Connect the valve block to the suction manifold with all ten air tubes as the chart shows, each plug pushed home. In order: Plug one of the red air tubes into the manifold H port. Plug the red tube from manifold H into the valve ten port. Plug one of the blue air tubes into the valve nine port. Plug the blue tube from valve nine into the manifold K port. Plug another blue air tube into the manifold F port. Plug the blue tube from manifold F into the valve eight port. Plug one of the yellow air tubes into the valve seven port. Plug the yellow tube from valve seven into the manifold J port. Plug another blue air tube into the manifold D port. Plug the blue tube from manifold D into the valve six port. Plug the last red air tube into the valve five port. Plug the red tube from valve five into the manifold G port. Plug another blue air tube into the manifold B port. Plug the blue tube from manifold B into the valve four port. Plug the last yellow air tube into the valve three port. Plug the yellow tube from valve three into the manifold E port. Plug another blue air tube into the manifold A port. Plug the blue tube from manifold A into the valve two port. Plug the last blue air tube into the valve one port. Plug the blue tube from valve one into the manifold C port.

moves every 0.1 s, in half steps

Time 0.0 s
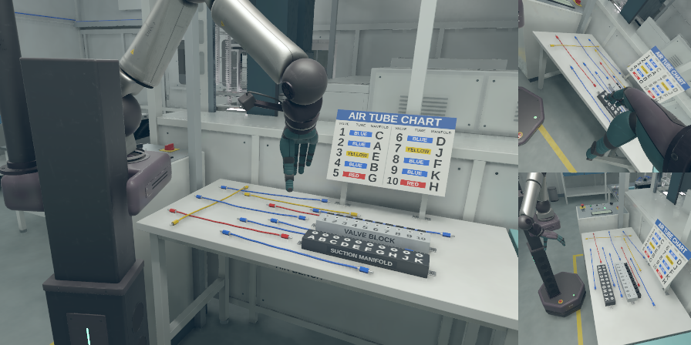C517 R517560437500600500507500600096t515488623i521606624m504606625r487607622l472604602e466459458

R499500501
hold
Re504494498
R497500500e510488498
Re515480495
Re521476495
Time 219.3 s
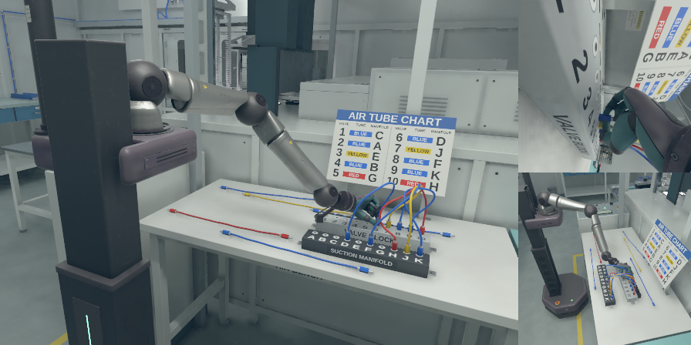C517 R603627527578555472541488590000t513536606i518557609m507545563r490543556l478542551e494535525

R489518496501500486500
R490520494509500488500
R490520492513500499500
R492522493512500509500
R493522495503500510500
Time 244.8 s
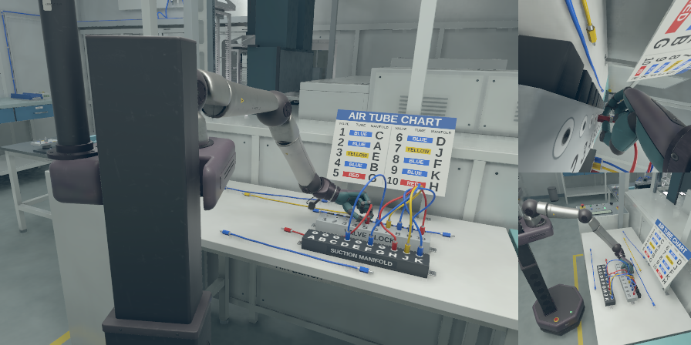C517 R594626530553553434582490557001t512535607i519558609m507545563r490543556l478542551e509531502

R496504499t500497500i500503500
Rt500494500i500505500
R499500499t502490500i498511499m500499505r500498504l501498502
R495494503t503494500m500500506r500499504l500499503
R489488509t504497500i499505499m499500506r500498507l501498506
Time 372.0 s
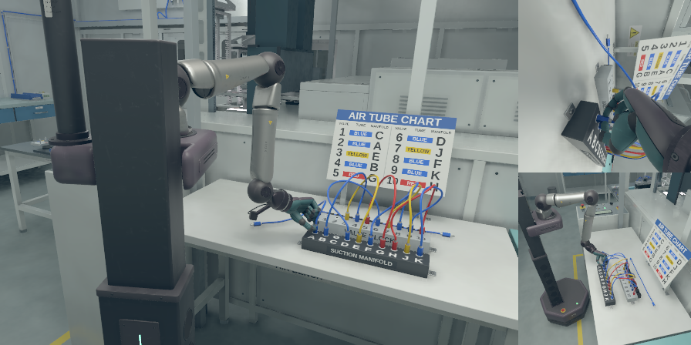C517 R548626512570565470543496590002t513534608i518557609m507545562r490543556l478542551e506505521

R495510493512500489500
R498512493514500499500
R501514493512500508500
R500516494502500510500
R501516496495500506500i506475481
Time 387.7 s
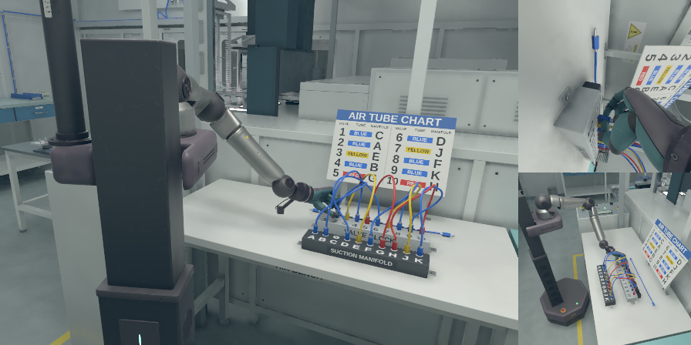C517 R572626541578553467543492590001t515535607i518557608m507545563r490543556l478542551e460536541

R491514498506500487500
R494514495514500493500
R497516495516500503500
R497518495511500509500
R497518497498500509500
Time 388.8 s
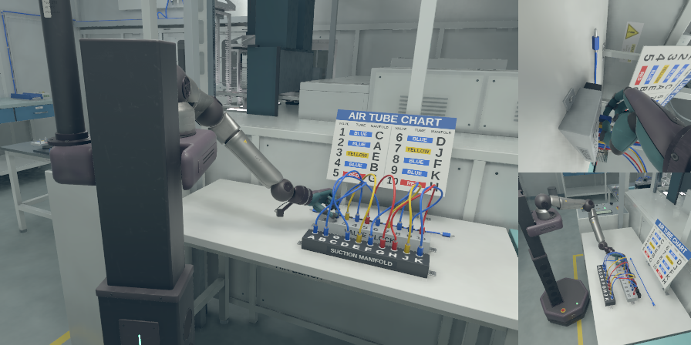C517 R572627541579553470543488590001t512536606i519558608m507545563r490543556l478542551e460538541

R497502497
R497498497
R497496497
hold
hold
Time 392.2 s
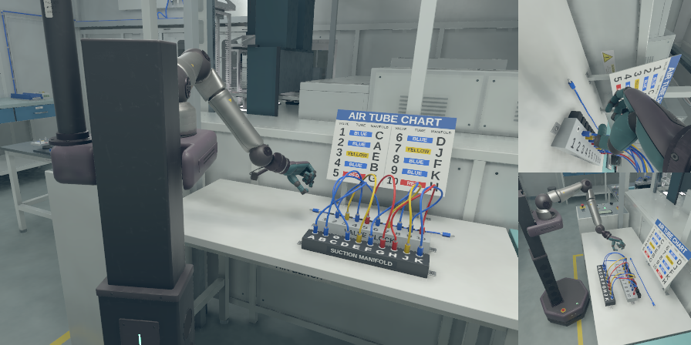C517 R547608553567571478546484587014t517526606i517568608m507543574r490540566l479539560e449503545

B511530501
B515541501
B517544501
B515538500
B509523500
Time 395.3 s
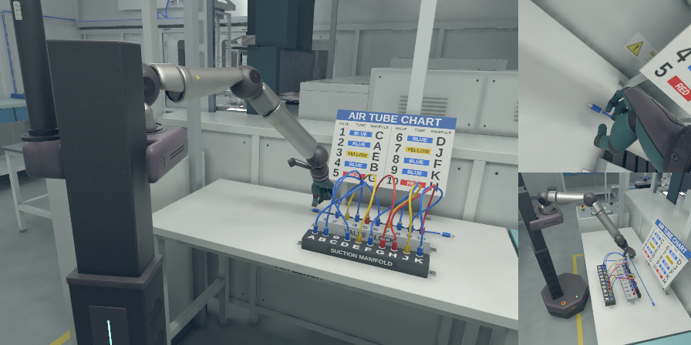C517 R559629571495600495546507589014t517526606i517568608m507543574r490540566l479539560e489515528

R517470523526486504500
hold
hold
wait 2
R499498499
R499500499
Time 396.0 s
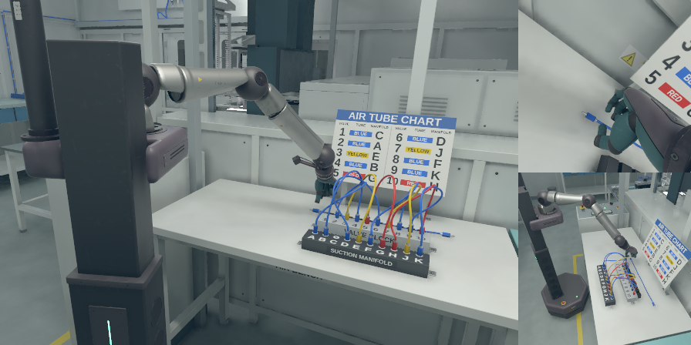C517 R560626573494600503542500591014t517526606i517568608m507543574r490540566l479539560e494516523

R497510503
R495524509
R494544513501502501500
R491556516
R494556510501502501500
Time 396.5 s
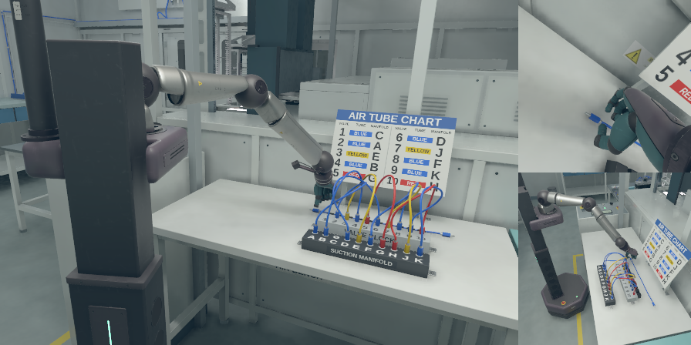C517 R560633576493600503542500591014t517526606i517568608m507543574r490540566l479539560e494523523

R495546506
R499530501
R499518499
hold
hold
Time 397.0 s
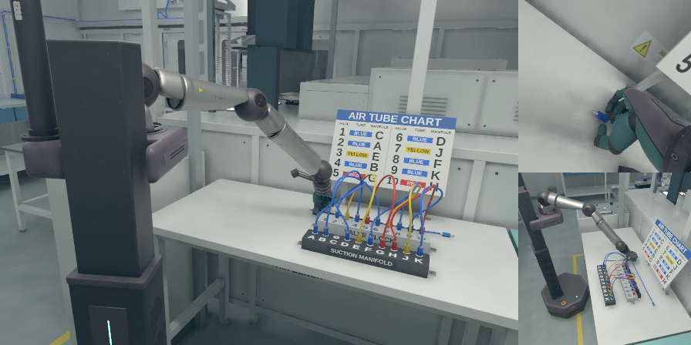C517 R559640577493600503543500590014t517526606i517568608m507543574r490540566l479539560e493531521

hold
R499498499
hold
Rt500505500i501495500
hold
Ri500495500
Ri500495500
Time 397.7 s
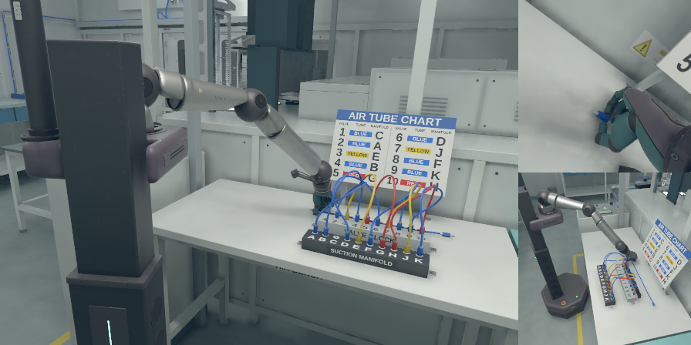C517 R559640576493600503543500590007t518531606i518563608m507543574r490540566l479539560e493531521

Rt500501500i500495500
R497498500t500501500i501495500
Rt500503500i500497500
Rt501507497i502493496m500500499r500500499l500500499
R497496497t502516491i503486490m500500497r500500497l500500497
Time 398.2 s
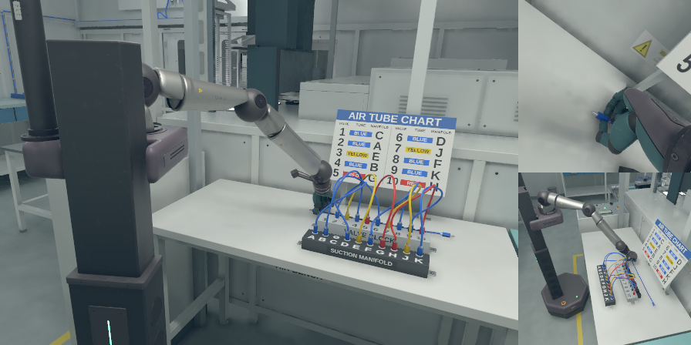C517 R559640577493600503543500590003t517533606i518558608m507543574r490540566l479539560e493531521

R497494497t503523485i505479484l501500497
R499484499t503521486i504481486m500500497r500500497
R499472499t503522487i504479487m500500497r500500497l501501497
R499462499m500500497
R497460497i505479486m500500497r500500497l500500498
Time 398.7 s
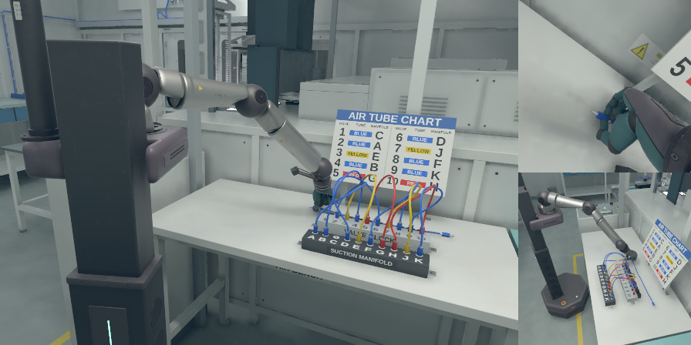C517 R559637577493600504543500590000t518535605i519557607m507543569r490540561l479540555e494527522

R497468497t503521486i505478484m500500497r500500497l500500498
R497480497
Rm500500497r500501498l500501498
hold
hold
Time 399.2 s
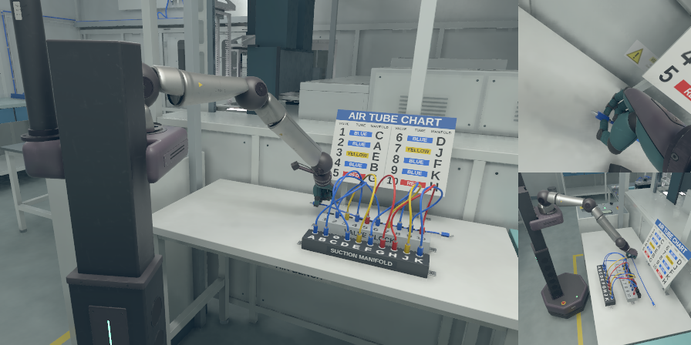C517 R559633577493600503543500590000t518535605i519557607m507544564r491540558l479540552e494522523

Rm500501498r499501499l500501499
hold
hold
R497496497m500501500r500501499l500501499
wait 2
Rr500502499
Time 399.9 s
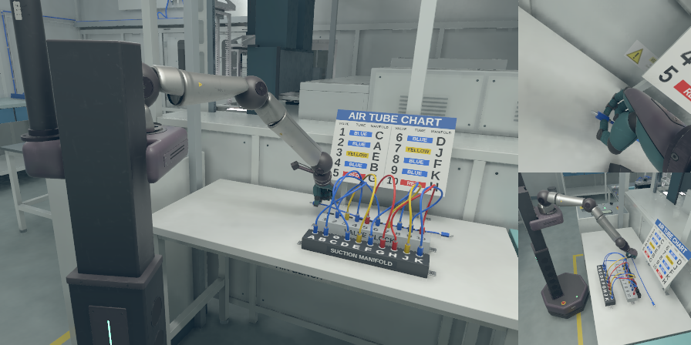C517 R559632576493600503543500590001t518535605i519557607m507545563r490542556l478542551e494522523

hold
hold
R497490497500502500500
R494482495500504500500
R491462495500508500500e490454515
R488442495499512499500
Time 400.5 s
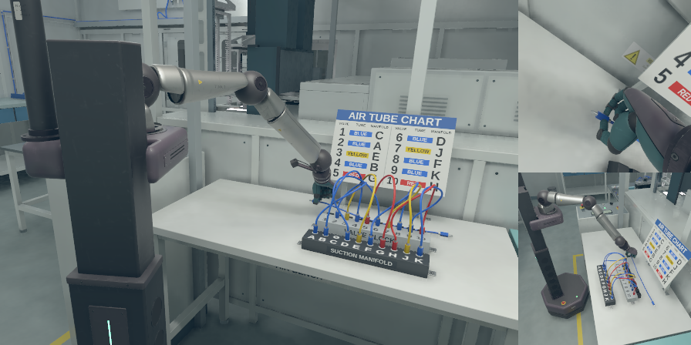C517 R558629576493600504545500589001t518535605i519557607m507545563r490543555l478542551e493519524

R486416501500518497500
R486396507500522497500
R485376514499526499500
R486362522499530499500e434388535
R485354529497534497500e416396543
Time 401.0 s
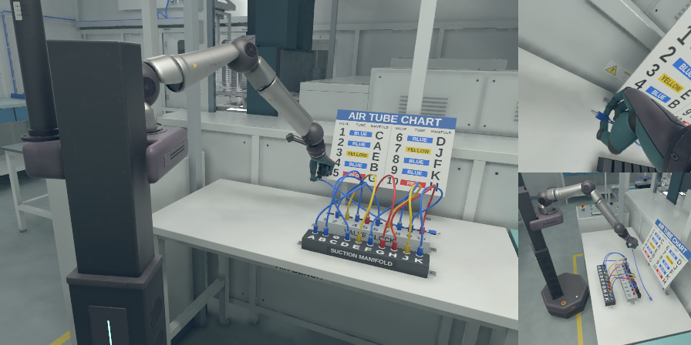C517 R556608578495600504559500581001t518535605i519557607m507545563r490543555l478542551e486496529

R485350532497536497500e402410547
R482348532497536497500e391424548
R481348531497538497500
R476348533497540497500
R474348533494540498500
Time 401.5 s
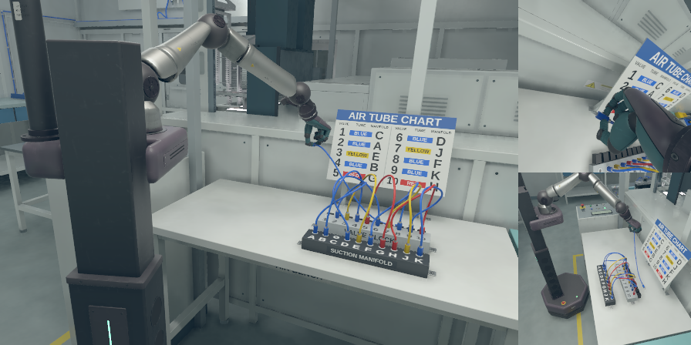C517 R552573586498600503580500559001t518535605i519557607m507545563r490543555l478542551e463479538

R474356533494540498500
R474366533494538498500e403506537
R478382528497534497500e427512529
R480396525496528499500e447512520
R487408518497520500500e468504509
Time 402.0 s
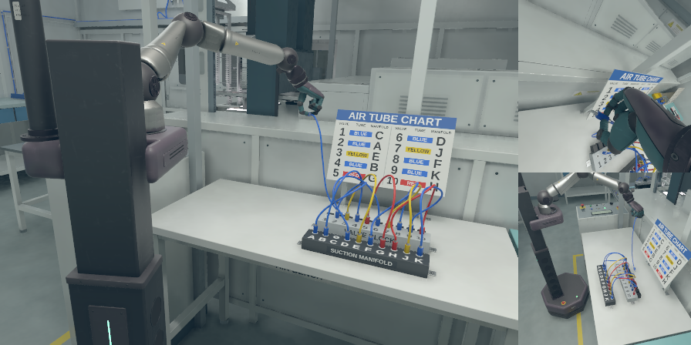C517 R548547593500600501593500537001t518535605i519557607m507545563r490543555l478542551e444478545

R491416510497512500500
R495426503
R496432499500502500500
R493440496
R487446494
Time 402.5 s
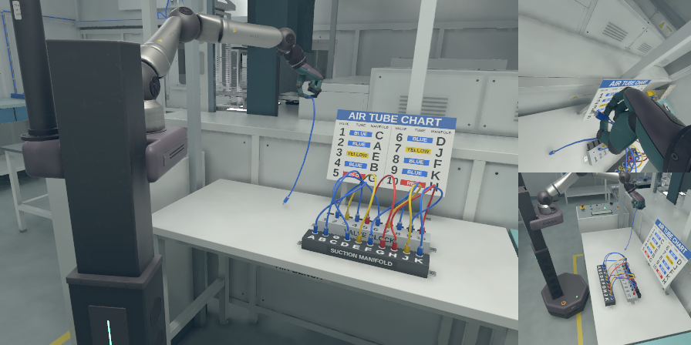C517 R546532593500600500594500534001t518535605i519557607m507545563r490543555l478542551e441475544

R473458492
R460472488
R445486484
R435494480e433482494
R421496478
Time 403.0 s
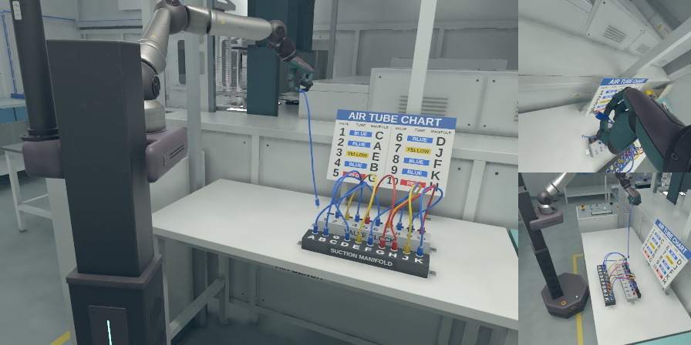C517 R536528591500600501594500534001t518535605i519557607m507545563r490543555l478542551e433469542

R408498474
R393498470
R385498467
R379500465e389476463
R378500466
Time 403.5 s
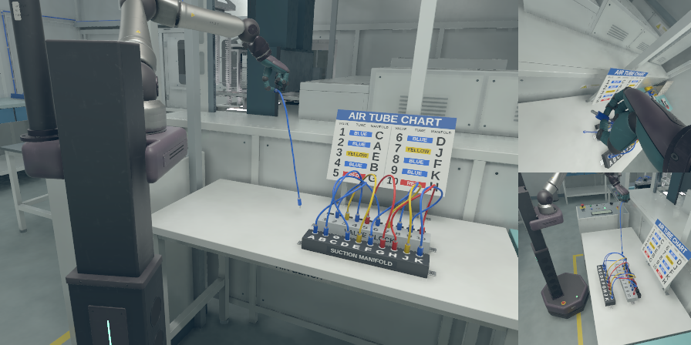C517 R513527585500600501594500534001t518535605i519557607m507545563r490543555l478542551e411462536

R380500466
R389498469
R400500471
R413504474
R432518477497500500500e439512473
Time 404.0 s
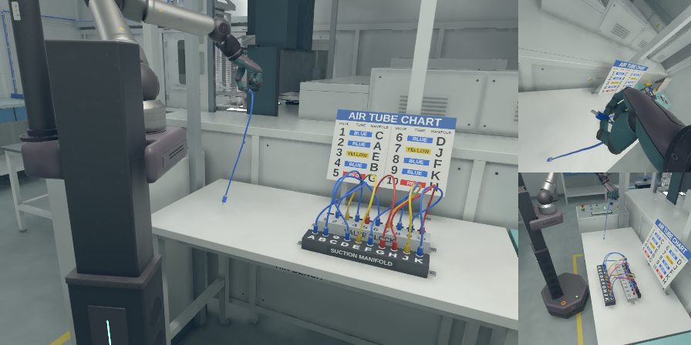C517 R490528579500600501594499534001t518535605i519557607m507545563r490543555l478542551e391460525

R450534478496500499500
R479560476491498498500
R504580474489496498500
R535600470484494497500
R560610468481492494500
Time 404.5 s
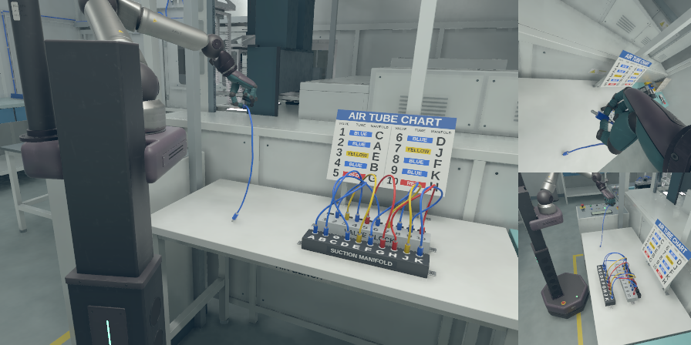C517 R489543574502600493593500536001t518535605i519557607m507545563r490543555l478542551e387463526

R583610464477488490500e566534567
R598604459474484487500e578540569
R608598454471482485500e589542565
R613592451469480483500e599544561
R619586450468478482500
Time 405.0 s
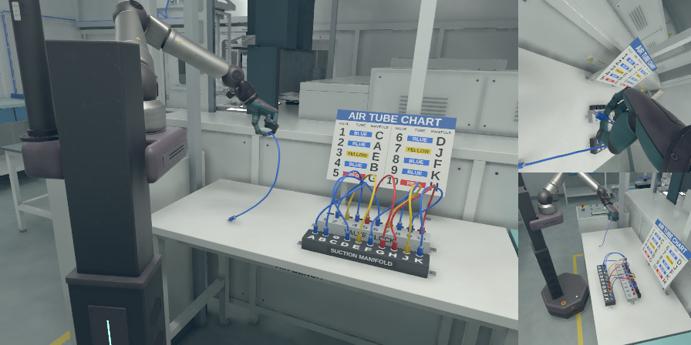C517 R511565564514595473588500547001t518535605i519557607m507545563r490543555l478542551e404471540

R620580449468476479500
R622580450468474479500
R620580452467472476500
R620582452469468475500
R619582453470466474500
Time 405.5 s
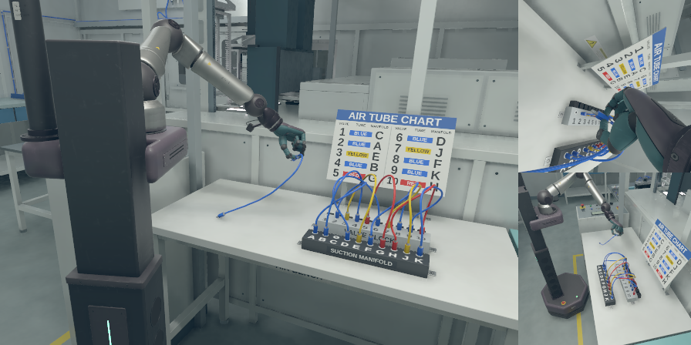C517 R538583553536582456577501564001t518535605i519557607m507545563r490543555l478542551e428483549

R615588455473462471500
R611594459474460469500
R600602463477460469500
R590606468480460471500
R571606474484464475500
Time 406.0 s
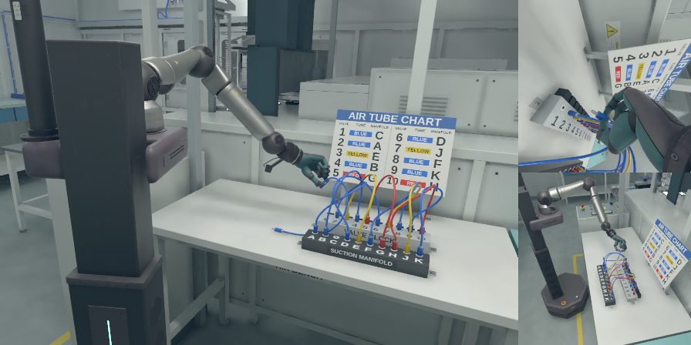C517 R561603545564563456556501583001t518535605i519557607m507545563r490543555l478542551e452501550

R555600480489468479500
R536586486492476485500
R522568493496482489500
R511544496498488493500
R504526498
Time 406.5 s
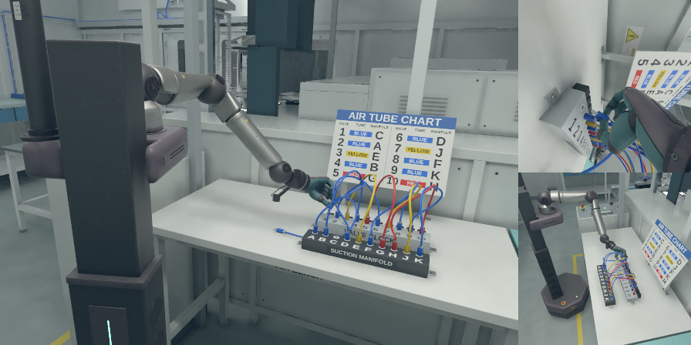C517 R568618543575555463544500590001t518535605i519557607m507545563r490543555l478542551e461522548

R501512499
hold
hold
hold
R500506497500500497500
R501512499498498496500
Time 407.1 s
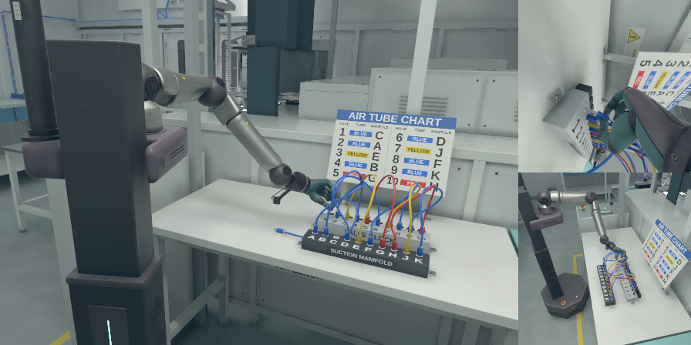C517 R569620543576554464543500590001t518535605i519557607m507545563r490543555l478542551e461524547

R500516500
R500516500500500497500
R497512500
R494510500
R492506501
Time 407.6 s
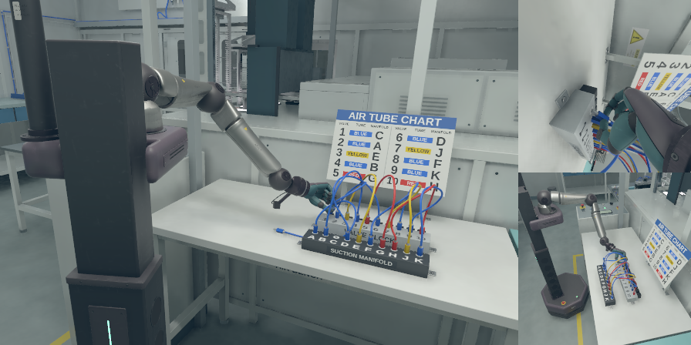C517 R569623543577553464543500590001t518535605i519557607m507545563r490543555l478542551e460528547

R492506501
R492502501503500505500
R489502501505500512500
R486500501508500518500
R483500501508500521500
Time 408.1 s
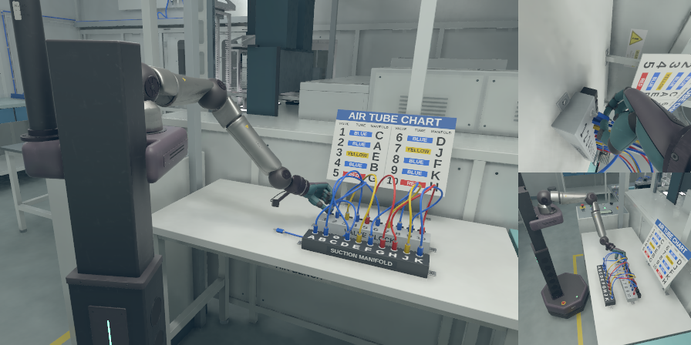C517 R567623544574557465543500590001t517535606i518557608m507545563r490543555l478542551e463524547

R482502503508500521500
R480502504510500519500
R480504504510500519500
R478506504510500519500i506478482
R482508503503500508500
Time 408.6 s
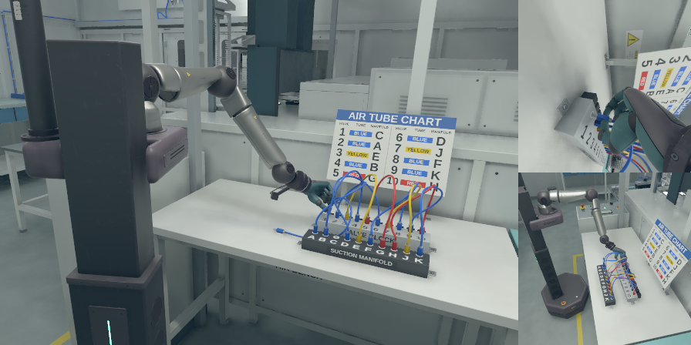C517 R565624545566569469543499590001t515535606i518558609m507545563r490543555l478542551e470515543

R486508501497500497500
hold
R489508498496500496500
hold
hold
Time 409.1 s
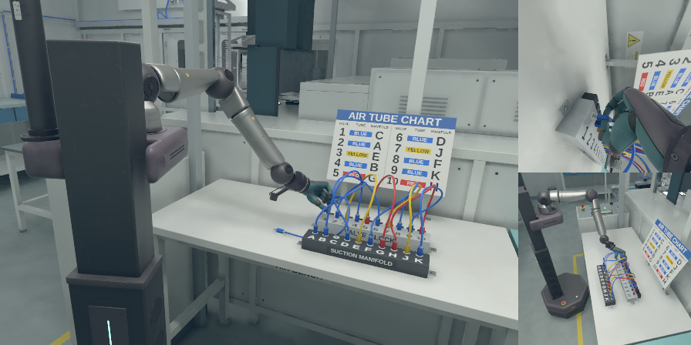C517 R565624545568566468543499590001t515535606i518558609m507545563r490543555l478542551e468517545

hold
hold
R489510498501500496500
R487514499502500486500
R489514501501500477500
R490512502501500474500
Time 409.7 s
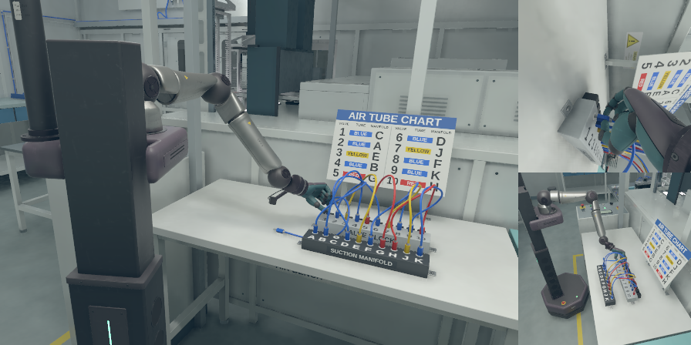C517 R565625545572561469543495590001t515535606i518558609m507545563r490543555l478542551e464522546

R492514501503500481500
R493516499505500491500
R496514499501500499500t508522485
R494516500497500500500
R493518502494500495500
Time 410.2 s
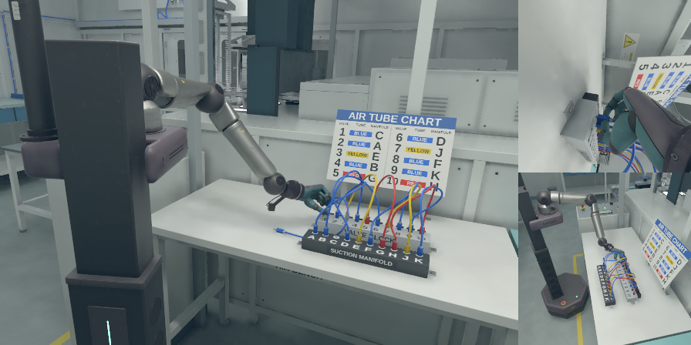C517 R564625545577555470542491590001t514535606i518558608m507545563r490543555l478542551e460529547

R490518502494500489500
R490516499502500486500
R490514496509500490500
R493516496514500496500
R494516495513500506500t506522484i505478483
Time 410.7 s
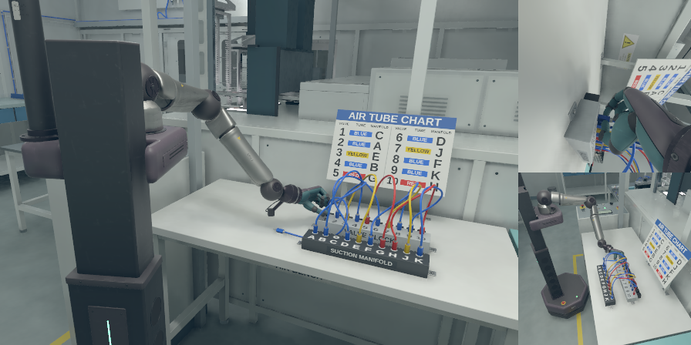C517 R564626545582550470541486590001t514535606i518558608m507545563r490543555l478542551e457534547

R496518496505500510500
R496518499496500507500
R496518499493500505500
hold
hold
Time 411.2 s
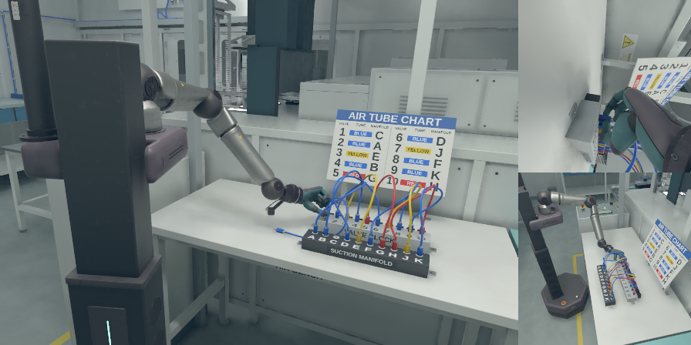C517 R564627545580553471541487590001t512536606i518558609m507545563r490543555l478542551e458533547

hold
R499504499
R497504497
R497502497499502501500
R497498497
hold
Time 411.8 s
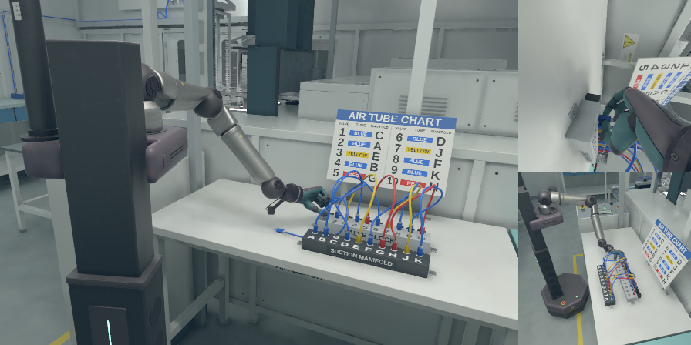C517 R564627545579553470542487590001t513535606i519558609m507545563r490543555l478542551e458532547

hold
hold
Rt504512493i502487492
R497500497t499500500i500499500
Rt499498500i498502500
R497506497t499495501i497504499
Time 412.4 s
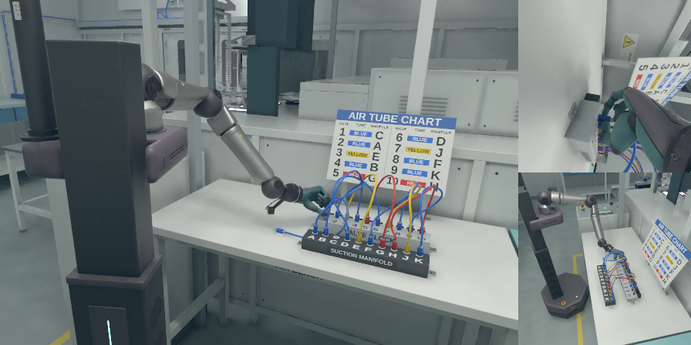C517 R564627545579553470542487590002t512535606i519559609m507545563r490543555l478542551e458532547

R498502496t501489500i498510499m500499503r500499502l500499501
R497498497t503492500i498510499m500499506r500496504l501497503
R492494501t504496499i499506499r500499505l500499504
R485490505t503500500i499501499m500500506r500499503l500499503
R472480510501500501500t502501500i500499500m500500505r500500506l500499506
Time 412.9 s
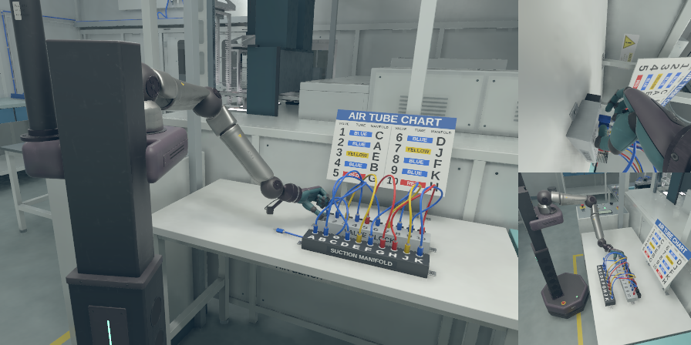C517 R563627545579553470542488590016t516526606i517569608m507544569r490541560l478540554e457532548

R460468515503500505500m499499505
R442454518508500512500r500499504
R426444517514502523500r500500502l501500501
R412444505522504538500
R406452492529506555500
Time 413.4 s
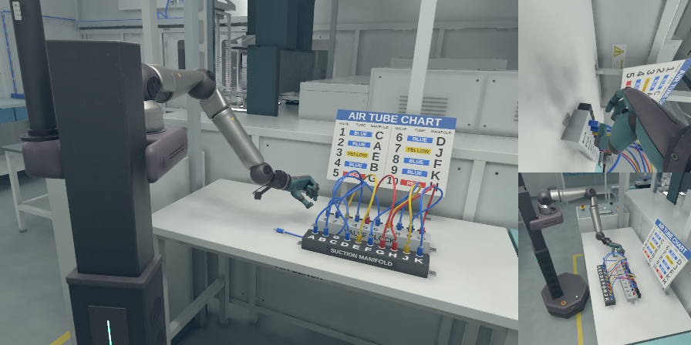C517 R552619549574562473544486589014t517526606i517568608m506543574r490540566l479539559e453515551

R409468470531506570500
R415484457535504579500
R426502445533502583500
R432516438532500584500
R445534430527498578500
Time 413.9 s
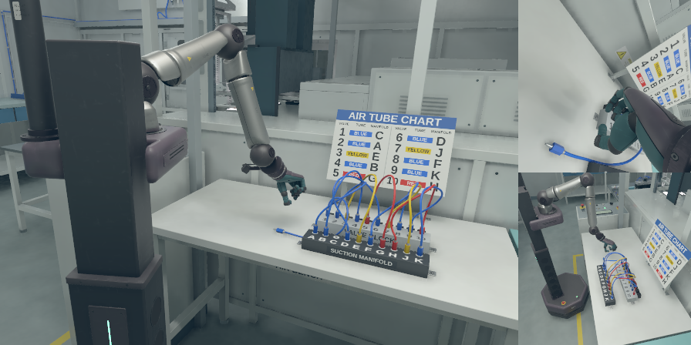C517 R530617541526596491553493584014t517526606i517568608m506543574r490540566l479539559e480485530

R457546425525496568500
R472548435519496548500
R484540451512498532500
R493526472
hold
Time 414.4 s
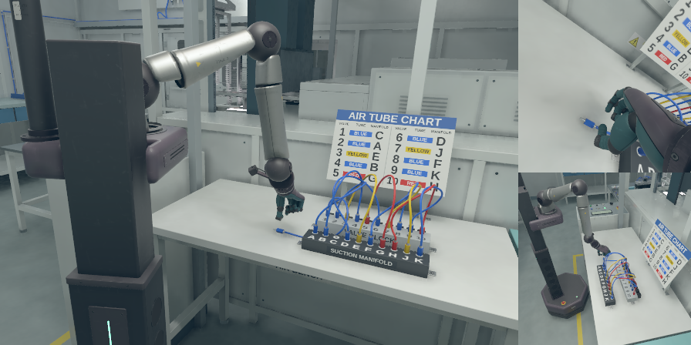C517 R523626530493600504552501585014t517526606i517568608m506543574r490540566l479539559e501488503

hold
hold
hold
R497512500500498500500
R493528502501498501500
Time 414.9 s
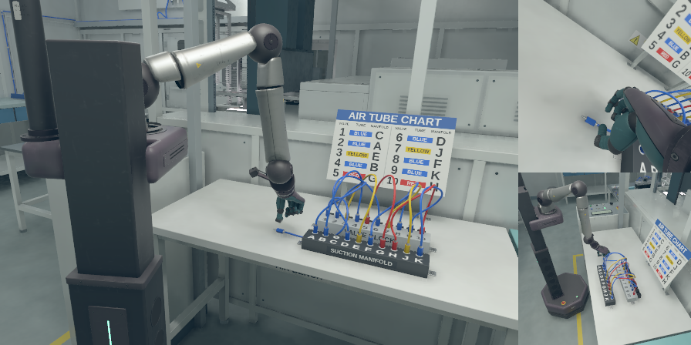C517 R523627530492600504552501585014t517526606i517568608m506543574r490540566l479539559e502489503

R490548505503496500500
R489558504
R492556503503498500500
R494546500
R497530500
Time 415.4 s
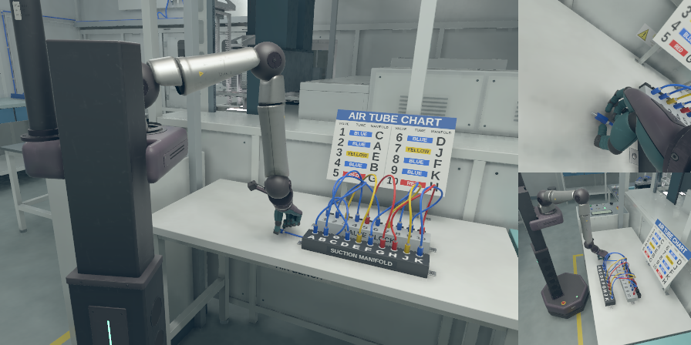C517 R521638531491599505551500586014t517526606i517568608m506543574r490540566l479539559e504500504

R499516499
hold
R499502499
hold
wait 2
R500498497t500505500i500495500
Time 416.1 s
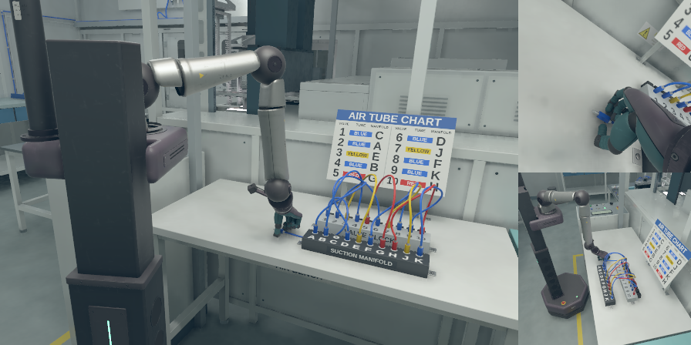C517 R522640531491599505551500586014t517526606i517568608m506543574r490540566l479539559e505502504

hold
Ri501495500
Ri501495500
R496498499i501495500
R494498500t500501500i500495500
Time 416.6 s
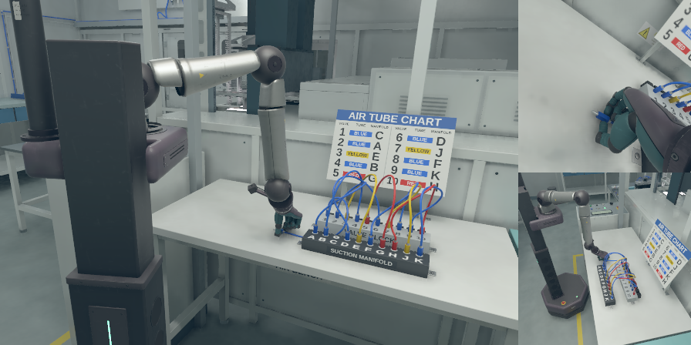C517 R522640530491599505551500586005t517532606i518561608m506543574r490540566l479539559e505502504

Rt500503500i500495500
R499498499t501500500i500499499
R499496499t502508496i502491495m500501499r500500499l500500499
R500490497t503517490i504484488m501500497r500500497l500500498
R499478499t503523486i505479485l501500497
